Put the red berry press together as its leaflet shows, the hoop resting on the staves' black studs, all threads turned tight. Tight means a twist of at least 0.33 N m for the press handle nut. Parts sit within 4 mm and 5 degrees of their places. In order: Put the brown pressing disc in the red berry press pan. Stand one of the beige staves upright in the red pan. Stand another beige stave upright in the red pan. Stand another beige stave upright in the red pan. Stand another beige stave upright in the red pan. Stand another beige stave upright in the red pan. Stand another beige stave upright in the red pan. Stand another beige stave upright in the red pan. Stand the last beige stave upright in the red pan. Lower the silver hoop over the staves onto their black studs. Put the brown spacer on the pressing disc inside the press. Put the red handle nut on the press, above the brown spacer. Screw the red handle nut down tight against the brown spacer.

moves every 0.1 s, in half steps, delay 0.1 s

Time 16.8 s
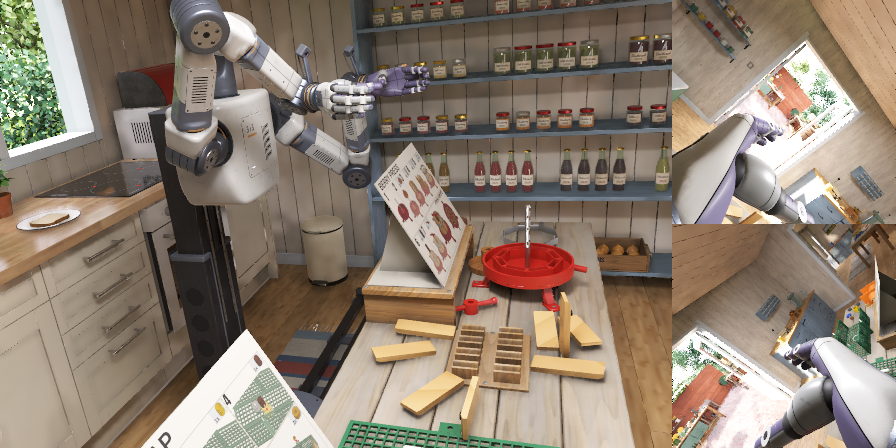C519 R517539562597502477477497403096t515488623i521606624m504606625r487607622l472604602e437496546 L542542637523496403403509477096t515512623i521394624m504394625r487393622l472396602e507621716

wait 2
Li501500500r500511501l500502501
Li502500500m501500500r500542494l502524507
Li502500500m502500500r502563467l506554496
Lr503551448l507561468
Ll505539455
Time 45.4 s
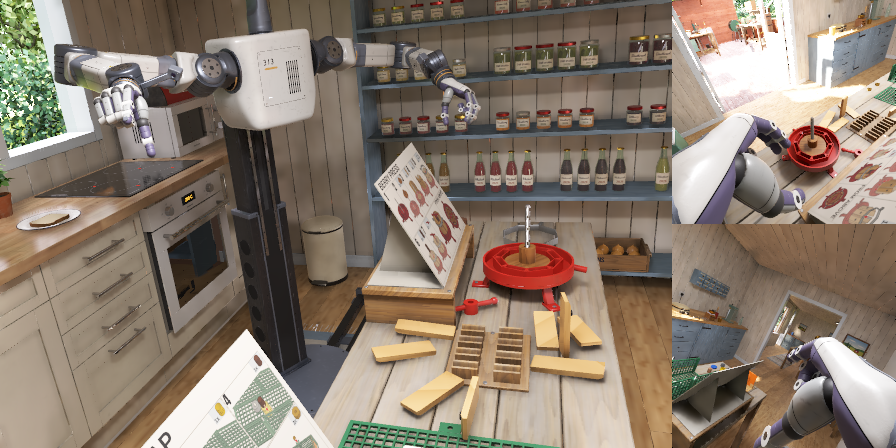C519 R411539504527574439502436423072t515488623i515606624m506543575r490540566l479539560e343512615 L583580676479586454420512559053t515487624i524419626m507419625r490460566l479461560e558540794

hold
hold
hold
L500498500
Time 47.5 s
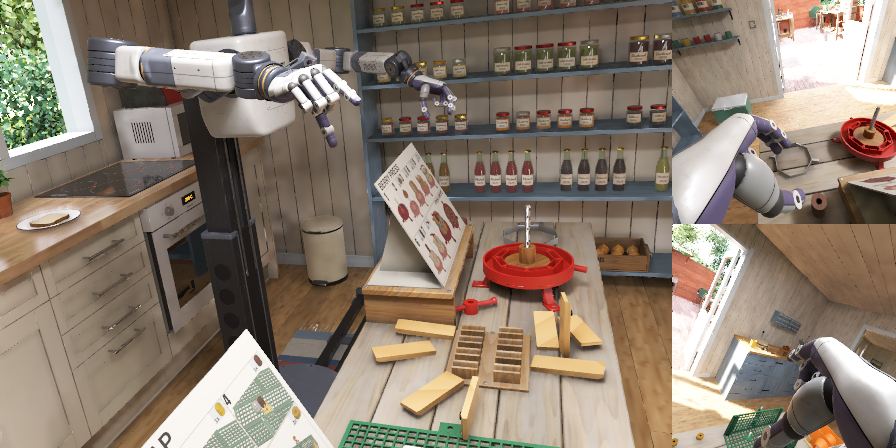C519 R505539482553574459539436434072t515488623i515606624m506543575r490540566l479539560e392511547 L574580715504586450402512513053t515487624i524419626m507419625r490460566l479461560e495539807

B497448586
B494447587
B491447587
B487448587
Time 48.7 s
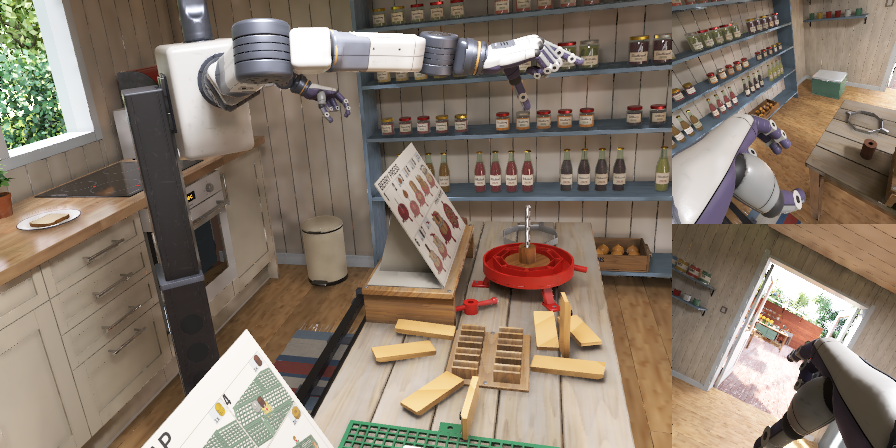C519 R600540529567574506573436478072t515488623i515606624m506543575r490540566l479539560e473511500 L492580746537586466419512443053t515487624i524419626m507419625r490460566l479461560e372539761

B477477564
B478480559
B480484553
B482487547
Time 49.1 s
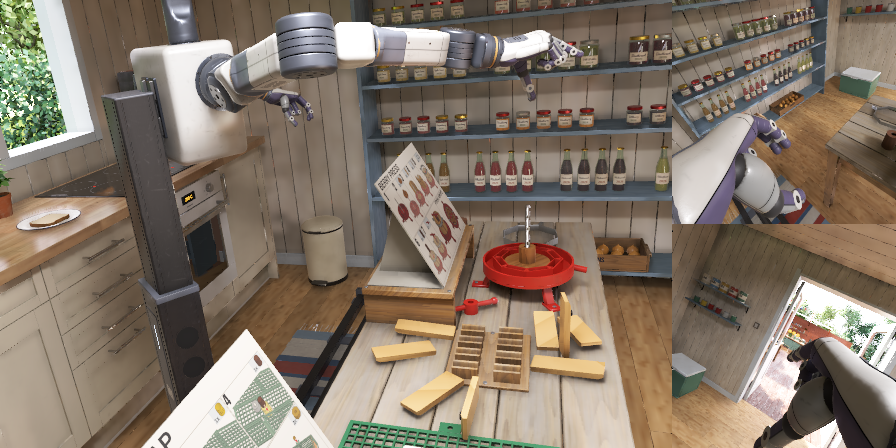C519 R609539554564574519576436492072t515488623i515606624m506543575r490540566l479539560e490511502 L462580747543586473431512428053t515487624i524419626m507419625r490460566l479461560e341539739

B484489542
B487491535
B489493529
B492496522
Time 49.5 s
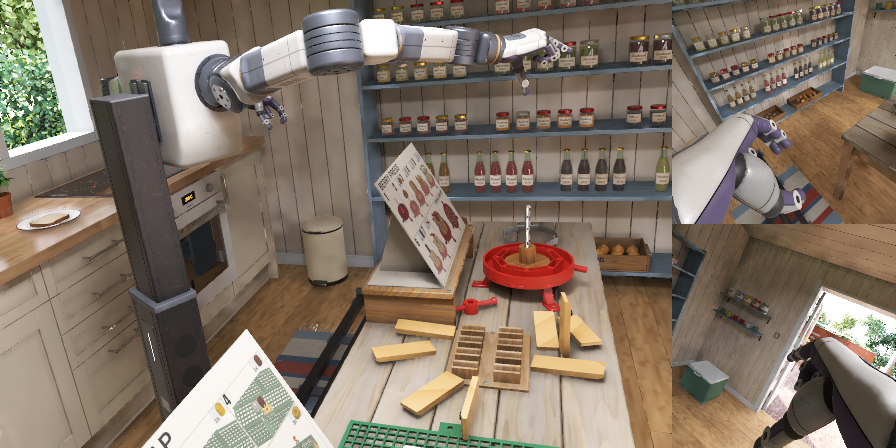C519 R611539573562574527577436502072t515488623i515606624m506543575r490540566l479539560e501511506 L441580746546586479441512420053t515487624i524419626m507419625r490460566l479461560e322539722

B494497516
B497498509
hold
hold
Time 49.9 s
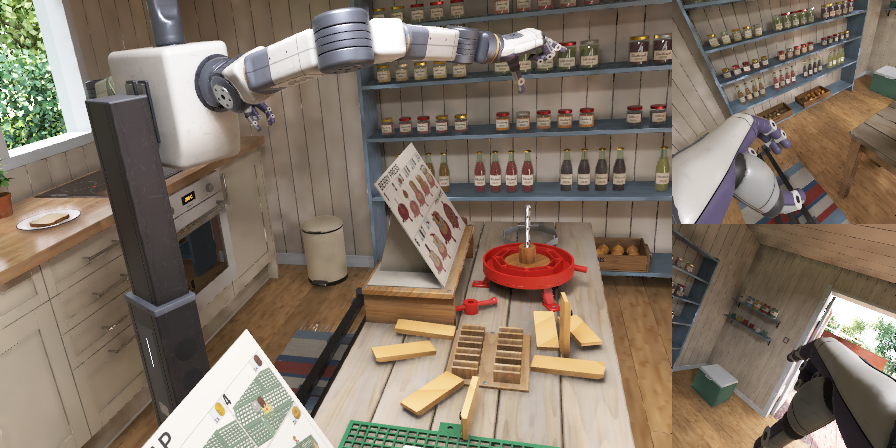C519 R612539581560574530576436506072t515488623i515606624m506543575r490540566l479539560e504511509 L433580745547586481445512417053t515487624i524419626m507419625r490460566l479461560e315540716

hold
hold
hold
hold
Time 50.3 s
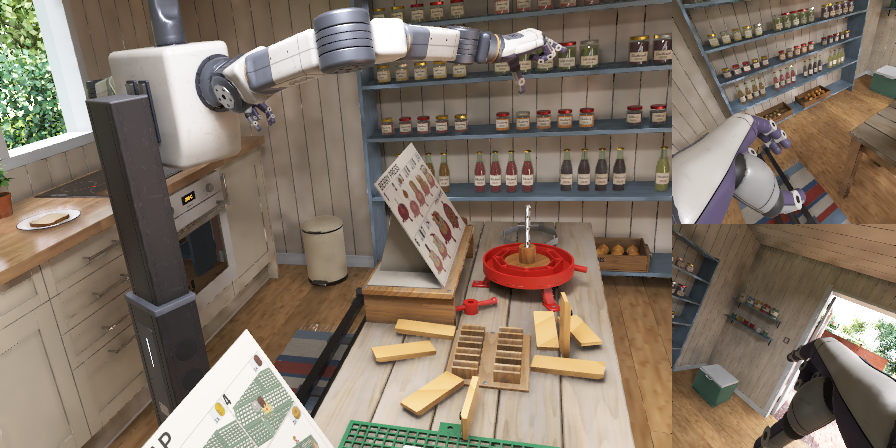C519 R612539582560574530576436506072t515488623i515606624m506543575r490540566l479539560e504511509 L433580746547586481445512417053t515487624i524419626m507419625r490460566l479461560e315540716

R498506508
R492522527501496504500
R479546552501492511500
R465570577500488515500
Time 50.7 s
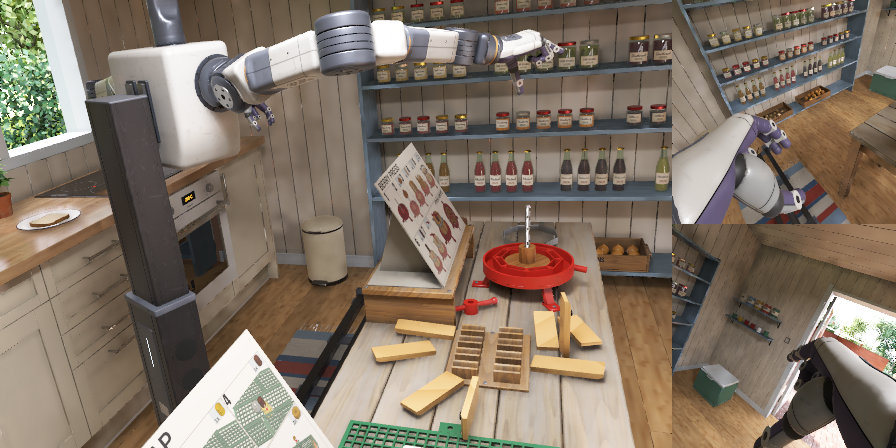C519 R611541584559574531577436506072t515488623i515606624m506543575r490540566l479539560e505512509 L433580745547586481445512417053t515487624i524419626m507419625r490460566l479461560e315540716

R449586595500486519500
R430598602501482523500
R417600597500482525500e517594518
R405596587500480525500e507608517
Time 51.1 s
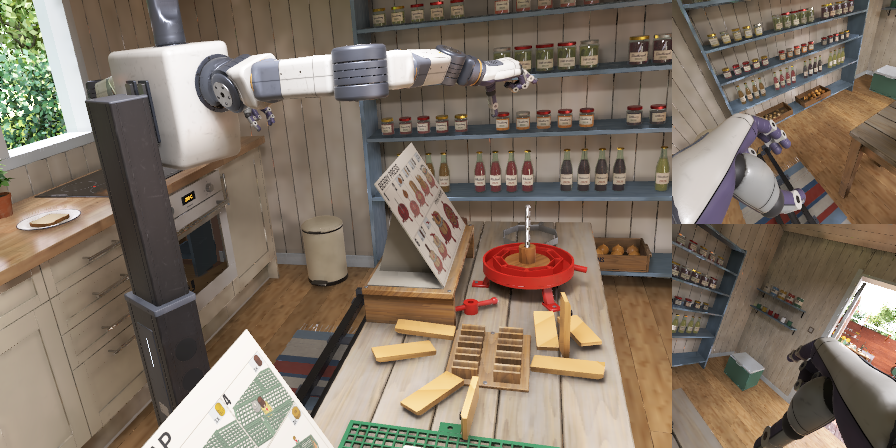C519 R600558602545581536584447514072t515488623i515606624m506543575r490540566l479539560e510527512 L433580745547586481445512417053t515487624i524419626m507419625r490460566l479461560e315540716

R400590571502482528500e495614515
R403578549502484528500e482608511
R407564536500484525500e476594509
R420550521500486519500e469580505
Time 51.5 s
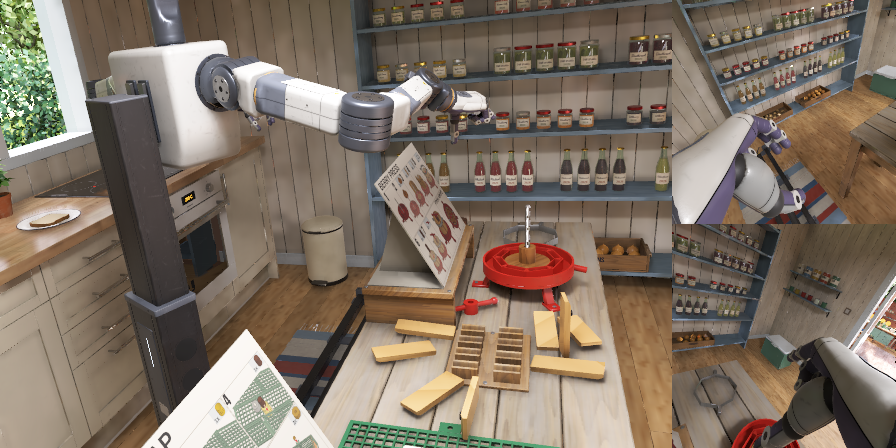C519 R579577618524588541590464525072t515488623i515606624m506543575r490540566l479539560e510549516 L433580745547586481445512417053t515487624i524419626m507419625r490460566l479461560e315540716

R436538509501490515500e470564503
R455526503500494513500e475548500
R475514500499496508500e487526502
hold
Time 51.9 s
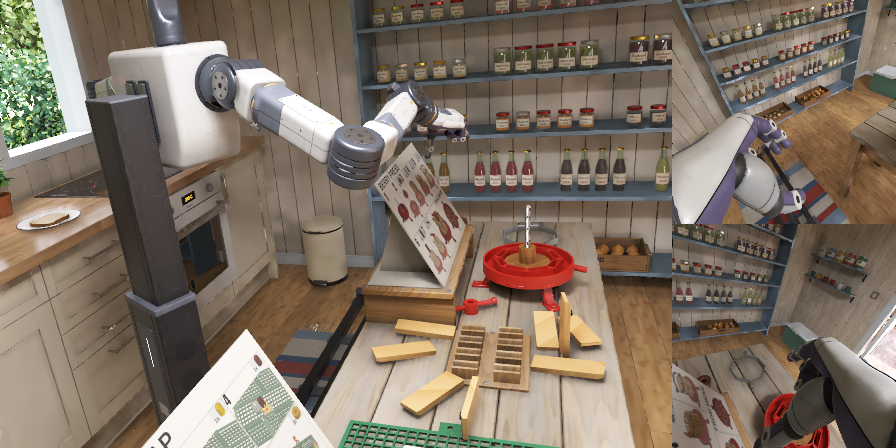C519 R565585620511590543591474531072t515488623i515606624m506543575r490540566l479539560e504564516 L433580745547586481445512417053t515487624i524419626m507419625r490460566l479461560e315540716

R497502501
hold
R500500500
R499502496t500505501i500495501
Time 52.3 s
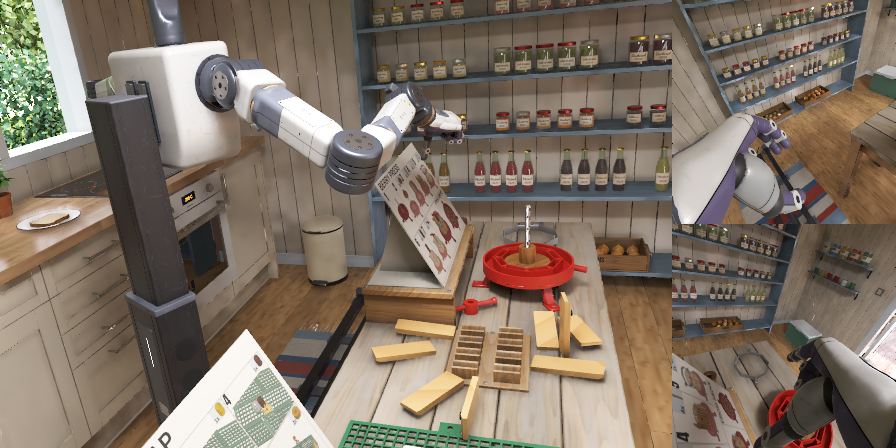C519 R563587620508590543591476533072t515488623i515606624m506543575r490540566l479539560e503565516 L433580745547586481445512417053t515487624i524419626m507419625r490460566l479461560e315540716

R497512476497504497500t500512501i500489501
R492522451495508496500t500513501i500487501
R488536427491512495500t500513500i500486500
R484542411489516494500t500512500i500487500
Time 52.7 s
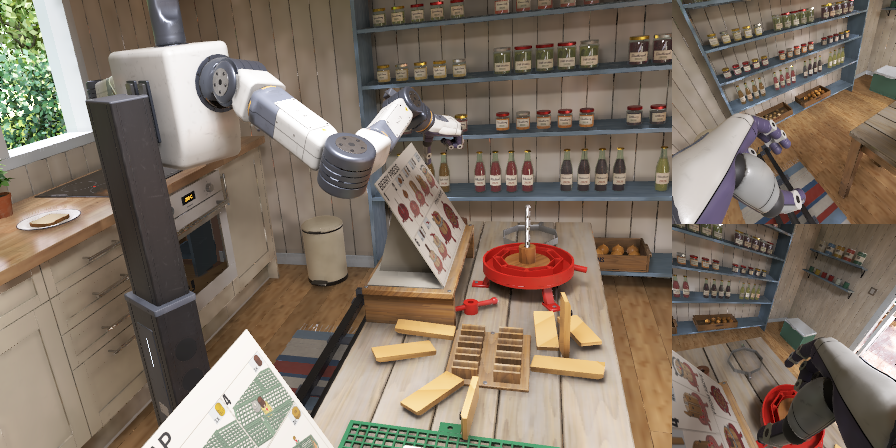C519 R562590614512591540592475530053t515500624i516593625m506543575r490540566l479539560e499565513 L433580746547586481445512417053t515487624i524419626m507419625r490460566l479461560e315540716

R483548402487518494500t500513500i500487500
R484550398487518494500t500513500i500487500
R484550398485518493500t500511500i500488500
R484550398485518493500t500509500i500489500
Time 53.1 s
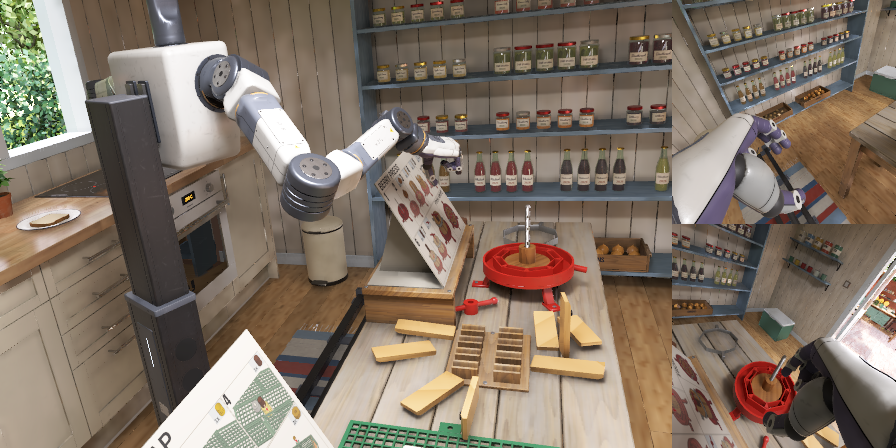C519 R559600592520593530594473520029t515515624i516576625m506543575r490540566l479539560e482572505 L433580745547586481445512417053t515487624i524419626m507419625r490460566l479461560e315540716

R485548401487518494500t500509500i500496500e412512479
R485550401487518496500t499500500e418506482
R484550398486518498500t501508498i501489498m500500499r500500499l500500499e423504486
R485550401485518500500t500503500i499498500m500501500r500499500l500499500e430504490
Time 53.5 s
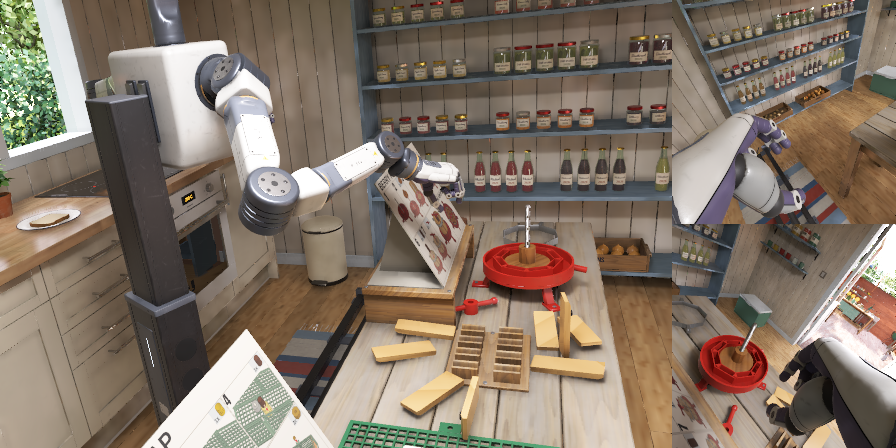C519 R556610571527595518595471511019t515523624i516570625m506543574r490540566l479539560e463575500 L433580745547586481445512417053t515487624i524419626m507419625r490460566l479461560e315539716

R485550401485518500500t501512498i501491498m500500499r500500499l500500499e437502495
R485550401485518501500t499500501i499504501m500500501r500500501l500500501e442500496
R486550399486518504500e453498498
R486550399486518506500e460496500
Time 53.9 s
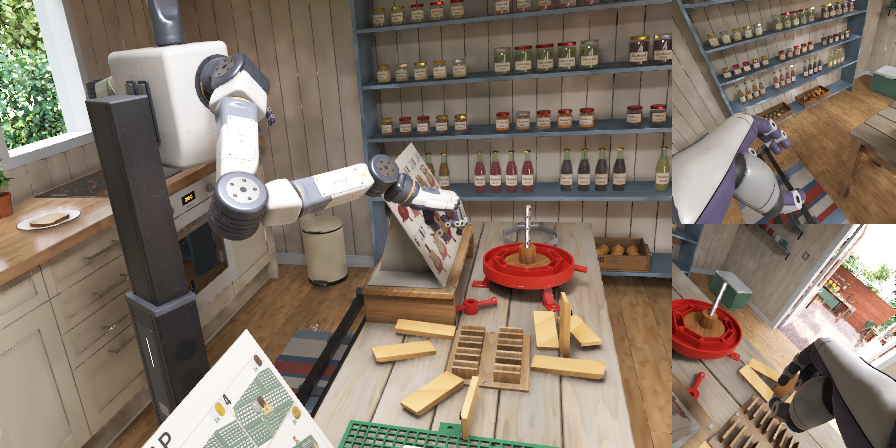C519 R554621549528596505596472501009t515530624i516564625m506543574r490540566l479539559e450575499 L433580745547586481445512417053t515487624i524419626m507419625r490460566l479461560e315540716

R486550399486518506500t500498500e468496500
R488550400485518508500e475496498
R488550400486518510500
R489548402486518510500r500500499e482512509
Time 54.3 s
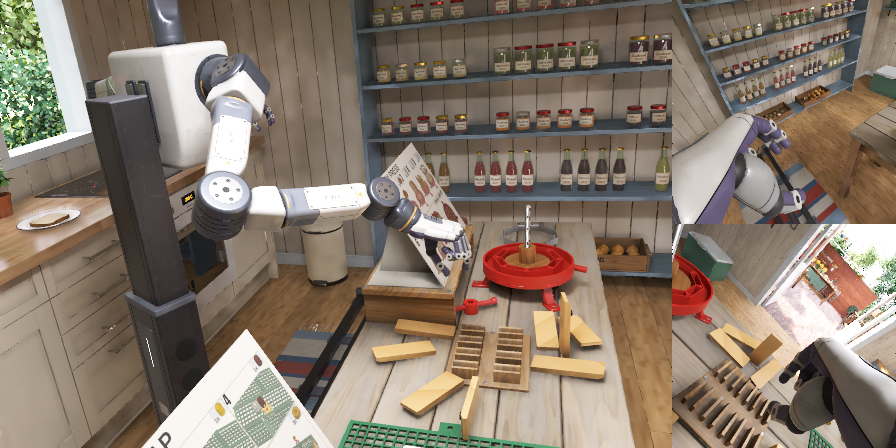C519 R551631527523597491597476491013t515527624i515567625m506543575r490540567l479539560e443574498 L433580745547586481445512417053t515487624i524419626m507419625r490460566l479461560e315540716

R488550400488518513500e488514511
R488550400488516513500
R488548400489516515500
R488550398488516517500
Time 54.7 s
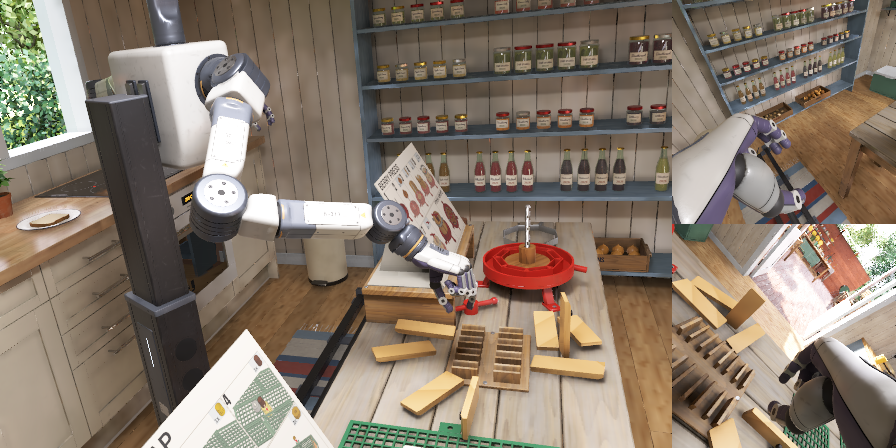C519 R548642506512597481597484481013t515527624i515567625m506543575r490540566l479539560e441575499 L433580745547586481445512417053t515487624i524419626m507419625r490460566l479461560e315539716

R490550398488516517500
R490550400489516515500
R489550402489516515500
R489548408491514516500e541496496
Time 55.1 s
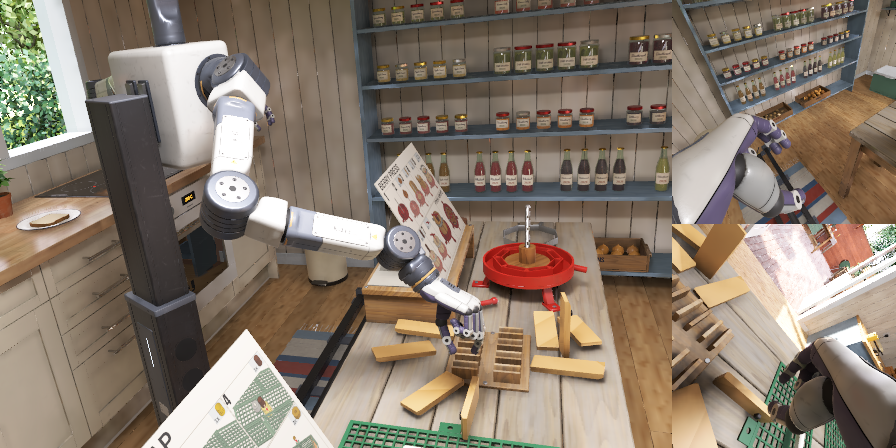C519 R545652484498596473595494471013t515527624i515567625m506543575r490540566l479539560e446574498 L433580745547586481445512417053t515487624i524419626m507419625r490460566l479461560e315539716

R493548431492510512500e539502502
R497544457493508508500
R499526483
R499508496
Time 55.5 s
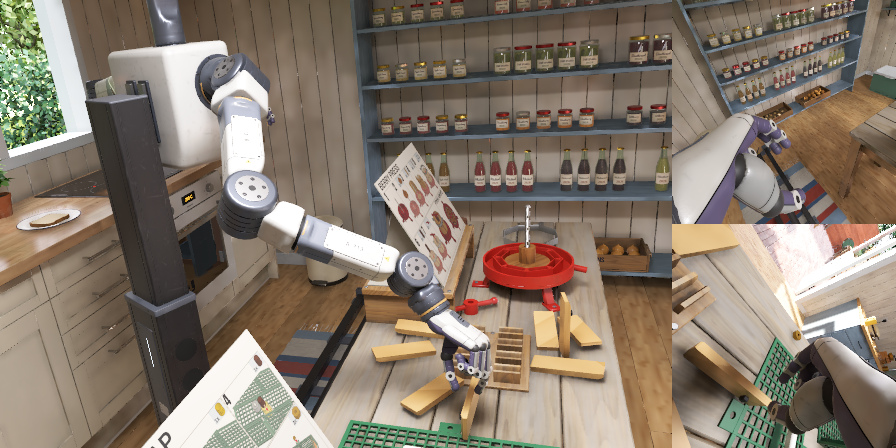C519 R544662471488594468593500464013t515527624i515567625m506543575r490540566l479539560e454575499 L433580745547586481445512417053t515487624i524419626m507419625r490460566l479461560e315540716

hold
hold
R497516497
R496534492
